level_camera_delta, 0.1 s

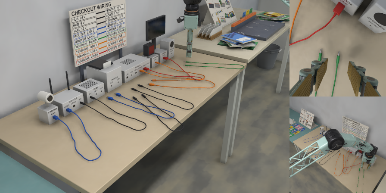R 278 692 1910, 0 100 0, 16 0 99, 54. Base. Camera 1567, 0 47 88, 100 1 0

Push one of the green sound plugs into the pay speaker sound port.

R500505500500500500469 B500500500
